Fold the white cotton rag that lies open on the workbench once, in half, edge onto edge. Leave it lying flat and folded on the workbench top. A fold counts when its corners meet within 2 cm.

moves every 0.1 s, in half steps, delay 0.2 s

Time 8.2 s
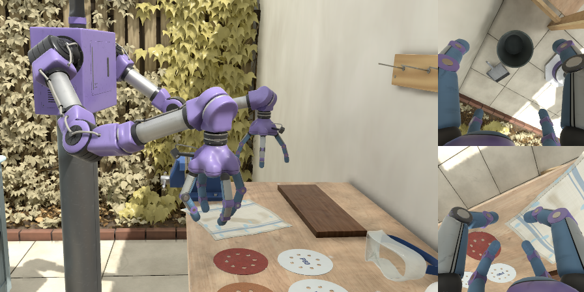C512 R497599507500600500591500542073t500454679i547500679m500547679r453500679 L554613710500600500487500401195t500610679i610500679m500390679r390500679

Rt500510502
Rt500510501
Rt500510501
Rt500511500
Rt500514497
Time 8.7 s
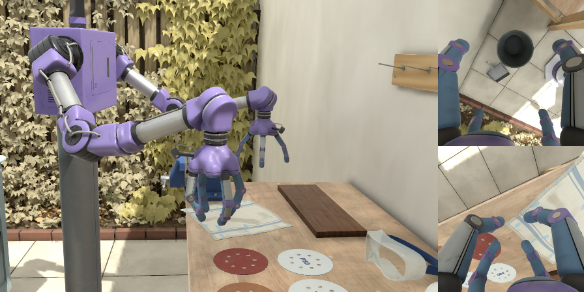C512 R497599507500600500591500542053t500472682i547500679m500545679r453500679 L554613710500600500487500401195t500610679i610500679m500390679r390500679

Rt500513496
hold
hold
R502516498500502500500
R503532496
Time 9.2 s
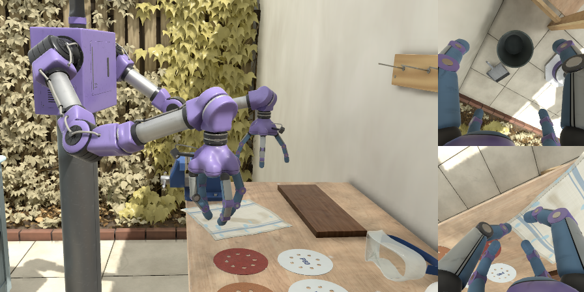C512 R497599507500600500591500542036t500489679i547500679m500545679r453500679 L554613710500600500487500401195t500610679i610500679m500390679r390500679

R505540497
R502536498500502500500
R502530500
R500528500
R500524500
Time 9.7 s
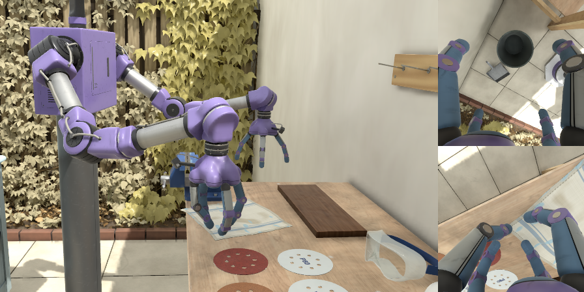C512 R497607506500600500591500540035t500490679i547500679m500545679r453500679 L554613710500600500487500401195t500610679i610500679m500390679r390500679

R500522500
R500514500
hold
hold
R500504500
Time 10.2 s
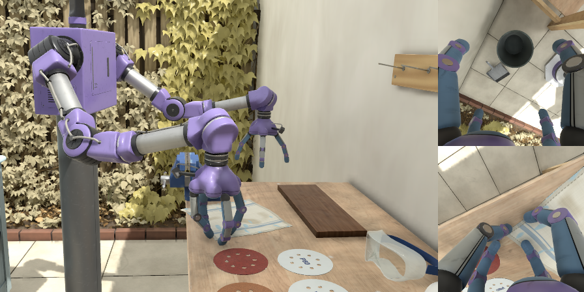C512 R498612506500600500592500540035t500490679i547500678m500544678r453500679 L554613710500600500487500401195t500610679i610500679m500390679r390500679

R500508500
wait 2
R500506500
Rt500501501
R498504500
hold
R500506500
Rt500498499
Rt500497499
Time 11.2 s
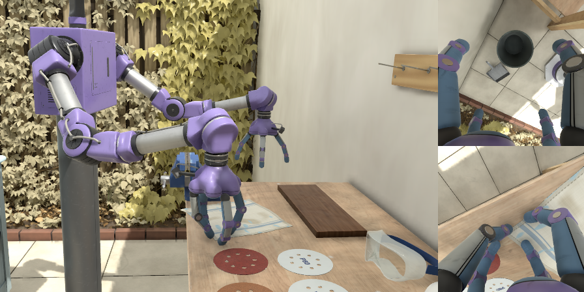C512 R498612506500600500592500540033t500492679i547500678m500544678r453500679 L554613710500600500487500401195t500610679i610500679m500390679r390500679

Rt500496499m500493501
Rt500501498m500493501
Rt500504498m500493501
Rt500503500m500493501
Rt500500502m500493501
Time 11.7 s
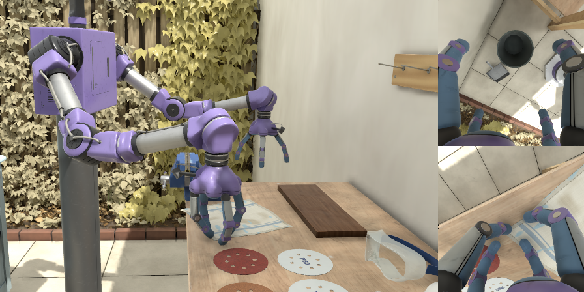C512 R498612506500600500591500540028t500491677i547499678m500538679r453500679 L554613710500600500487500401195t500610679i610500679m500390679r390500679

Rm500493501
Rm500493500
Rm500492500
Rm500492500
Rm500492500
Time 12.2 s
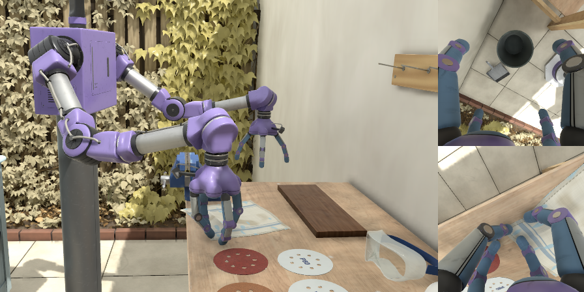C512 R498612506501600500591500540014t500491678i547500679m500525679r453500679 L554613710500600500487500401195t500610679i610500679m500390679r390500679

Rm500492499
Rm500493499
Rm500493499
Rm500493499
Rm500492498
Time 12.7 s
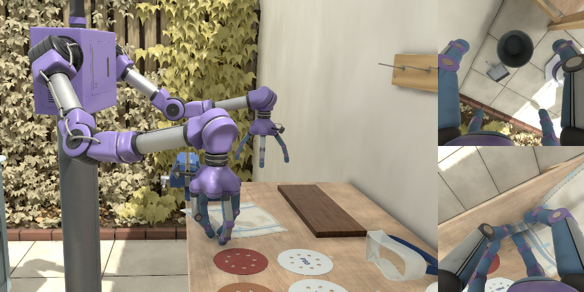C512 R498612506500600500592500540004t500492678i547500678m500515678r453500679 L554613710500600500487500401195t500610679i610500679m500390679r390500679

Rm500492497
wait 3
R500502500500498500500
R506492501500486500500
R514476504500470500500
R525462506500460500500m500495498
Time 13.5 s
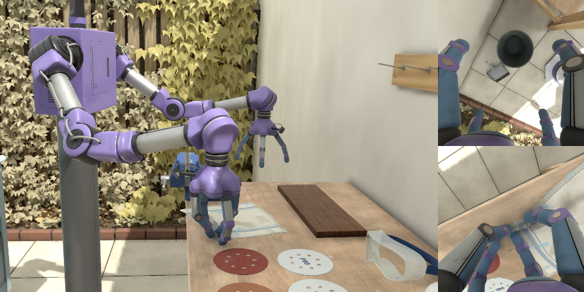C512 R498611506500600500591500542000t500491679i547500679m500510678r453500679 L554613710500600500487500401195t500610679i610500679m500390679r390500679

R535456510500456500500
R554452515500454500500
R572448519498454500500
R587456524498464500500
R593470525498478500500
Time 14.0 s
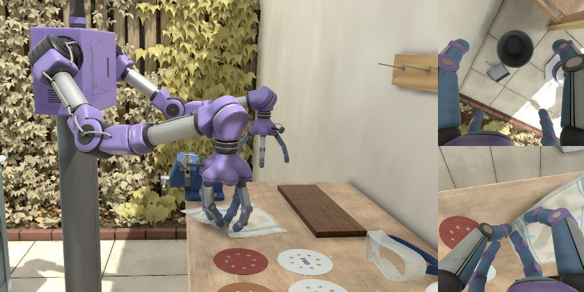C512 R508601509500600501569500572000t500489680i547500679m500509678r453500679 L554613710500600500487500401195t500610679i610500679m500390679r390500679

R588486522500498500500
R580498521498512500500
R564506516498516498500
R548508514498518498500
R530508505498514498500
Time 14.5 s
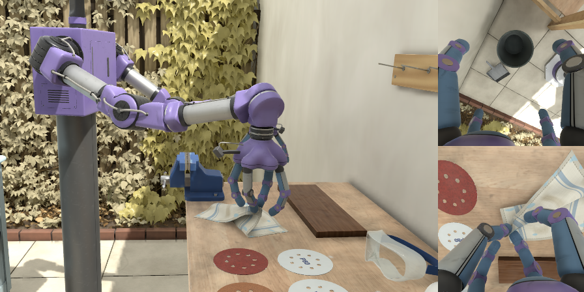C512 R529596515499600501563500578000t500489680i547500679m500509678r453500679 L554613710500600500487500401195t500610679i610500679m500390679r390500679

hold
hold
hold
hold
R514506500497510493500
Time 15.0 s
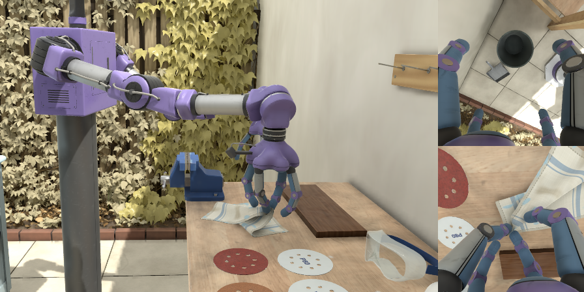C512 R534597517500600501568500573000t500489680i547500679m500509678r453500679 L554613709500600500487500401195t500610679i610500679m500390679r390500679

R528514502494520487500
R540526506494534485500
R543532509494542485500
R539532508496544485500
R529532507498540486500
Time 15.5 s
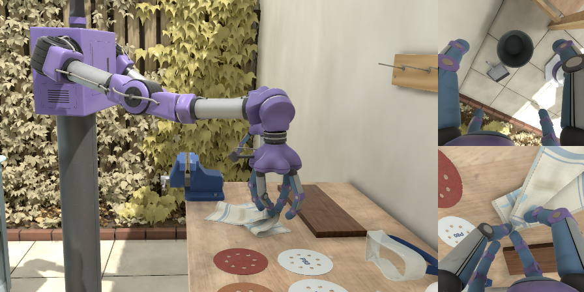C512 R540601517508600497580496560000t500489680i547500679m500509678r453500679 L554613710500600500487500401195t500610679i610500679m500390679r390500679

R522530503500536488500
R516526502502530490500
R510514502501518494500
R504506501
hold
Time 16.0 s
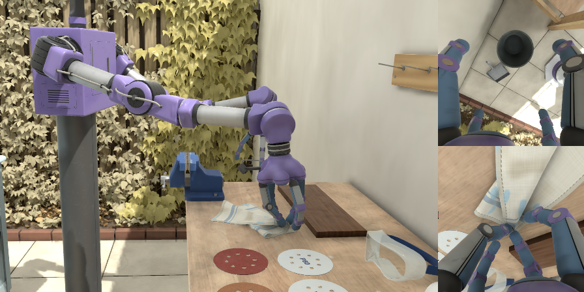C512 R547608519516598492594487532000t500489680i547500679m500509678r453500679 L554613710500600500487500401195t500610679i610500679m500390679r390500679

hold
hold
R500484500500494500500
R502468502500488502500
R506452503499482504500
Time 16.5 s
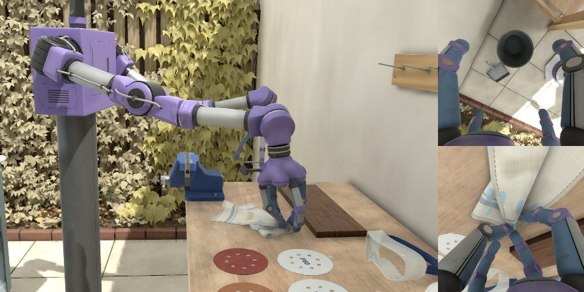C512 R547608519516598492594487532000t500489680i547500679m500509678r453500679 L554613710500600500487500401195t500610679i610500679m500390679r390500679

R507448505499482504500
R511460508498488502500
R515484508498496498500
R515506508499500496500
R512518504499500496500
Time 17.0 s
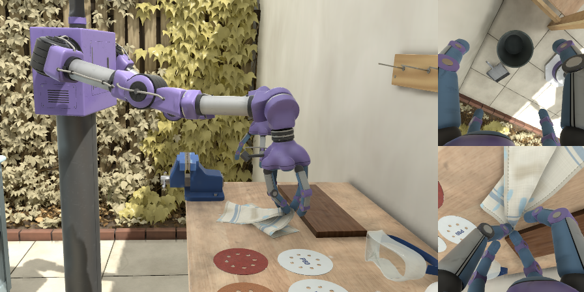C512 R550598520516598493590489543000t500489680i547500679m500509678r453500679 L554613710500600500487500401195t500610679i610500679m500390679r390500679

R506514501
R504504501
R502500500
hold
hold
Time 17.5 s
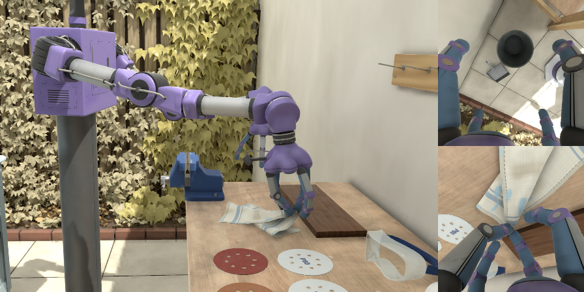C512 R551600521518598492589487543000t500489680i547500679m500509678r453500679 L554613710500600500487500401195t500610679i610500679m500390679r390500679

R498498500
R493492495498494502500
R485482490499486506500
R478472484501478508500
R473464482500476510500
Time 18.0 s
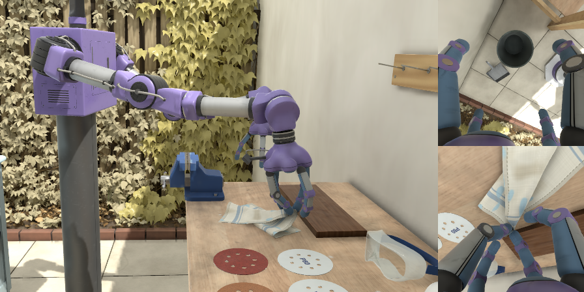C512 R550599520517598492587489547000t500489680i547500679m500509678r453500679 L554613710500600500487500401195t500610679i610500679m500390679r390500679

R474462484500476510500
R480462487499476508500
R483468491499480506500
R485480494501486506500
R492488497
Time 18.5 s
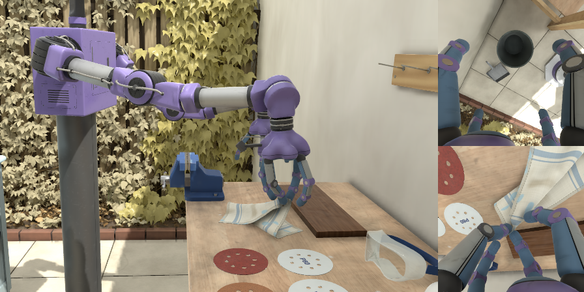C512 R544589516510599495575496566000t500489680i547500679m500509678r453500679 L554613710500600500487500401195t500610679i610500679m500390679r390500679

R498494500502498502500
hold
hold
hold
hold
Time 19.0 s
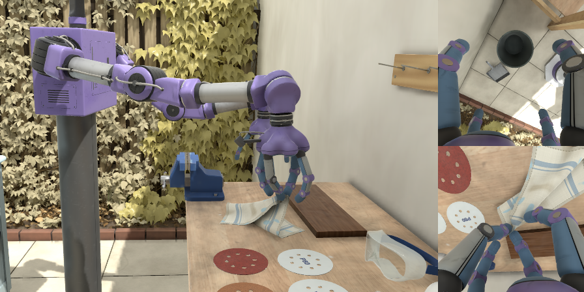C512 R543588516509600496574496567000t500489680i547500679m500509678r453500679 L554613710500600500487500401195t500610679i610500679m500390679r390500679

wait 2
R489500494501502504500
R476498486503504509500
R463494478505504509500
R455494477507506509500
R447498474505508509500
R447496474503506507500
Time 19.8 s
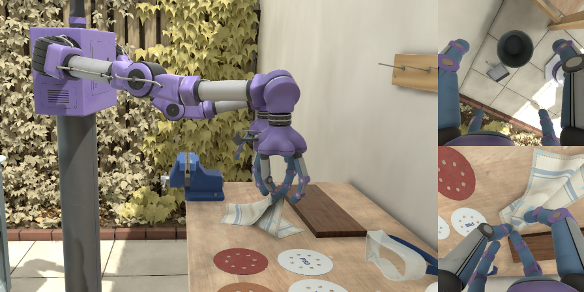C512 R537587513504600498576498565000t500489680i547500679m500509678r453500679 L554613710500600500487500401195t500610679i610500679m500390679r390500679

R447498475502506502500
R451496476502506502500
R460498482502506502500
R472498487
R485500494
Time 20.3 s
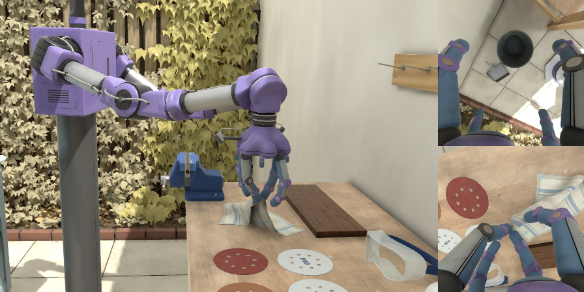C512 R524586506500600499580500560000t500489680i547500679m500509678r453500679 L554613710500600500487500401195t500610679i610500679m500390679r390500679

R494500497
hold
hold
hold
hold
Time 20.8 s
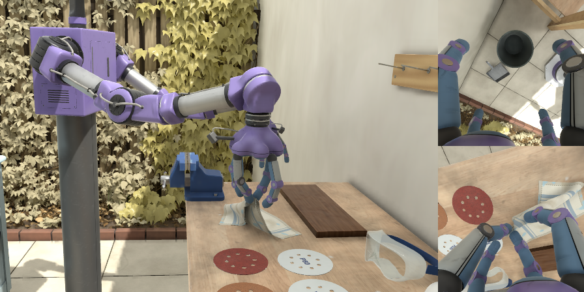C512 R522586504500600500580500559000t500489680i547500679m500509678r453500679 L554613710500600500487500401195t500610679i610500679m500390679r390500679

R498500502
R489502502500504500500
R477502503500508500500
R465504505500510500500
R459504506500512500500
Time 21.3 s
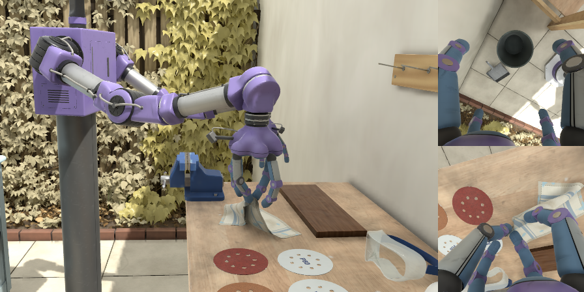C512 R520586505500600500581500558000t500489680i547500679m500509678r453500679 L554613710500600500487500401195t500610679i610500679m500390679r390500679

R465504505500510500500
R475504502502508500500
R486502502
hold
hold
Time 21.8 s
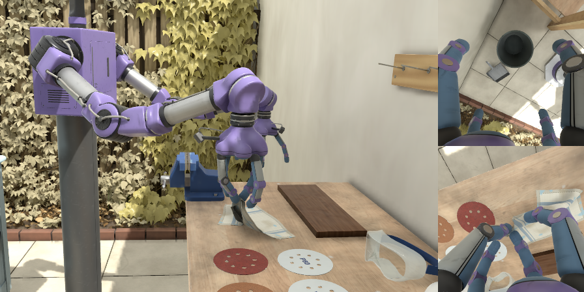C512 R512587506500600500586500551000t500489680i547500679m500509678r453500679 L554613710500600500487500401195t500610679i610500679m500390679r390500679

hold
R516494502500496500500
R532488505500490500500
R549482510500484500500
R557478511500482500500
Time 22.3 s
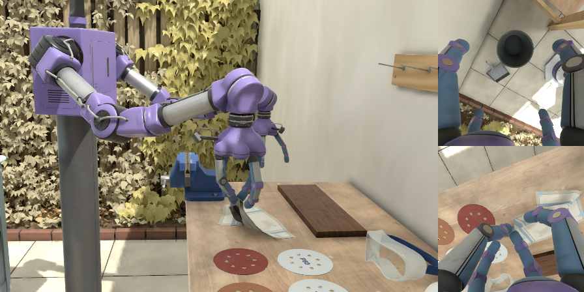C512 R514586506500600500585500553000t500489680i547500679m500509678r453500679 L554613709500600500487500401195t500610679i610500679m500390679r390500679

R565480514498482500500
R567486515498486500500
R559496513496494497500
R553506510497502495500
R545518507495508493500
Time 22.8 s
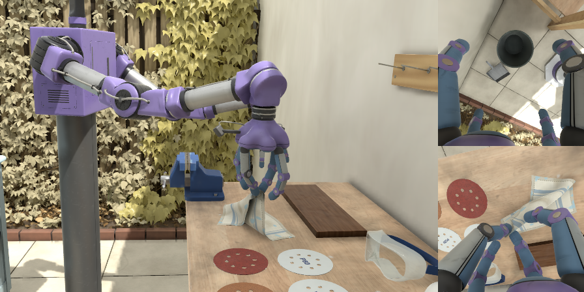C512 R529582510499600501577500564000t500489680i547500679m500509678r453500679 L554613710500600500487500401195t500610679i610500679m500390679r390500679

R542526505493510491500
R533532499494510489500
R525530498494508487500
R515522496
R508510499497502495500
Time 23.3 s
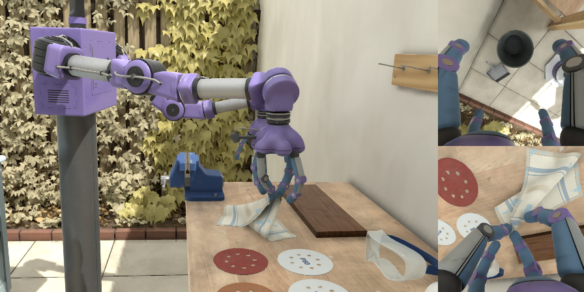C512 R539588512506600497581497559000t500489680i547500679m500509678r453500679 L554613710500600500487500401195t500610679i610500679m500390679r390500679

R504500499
hold
R500500498
hold
hold
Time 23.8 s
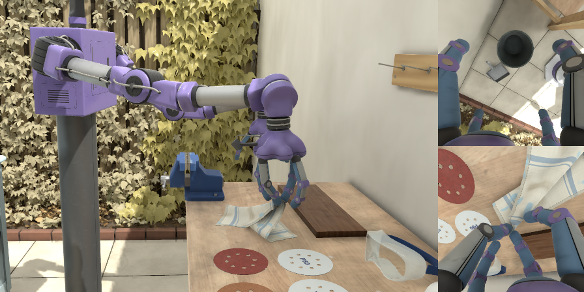C512 R541590511509599495582496558000t500489680i547500679m500509678r453500679 L554613710500600500487500401195t500610679i610500679m500390679r390500679

hold
R508510501499506496500
R518522501497510491500
R522532501498514489500
R524530502498516489500
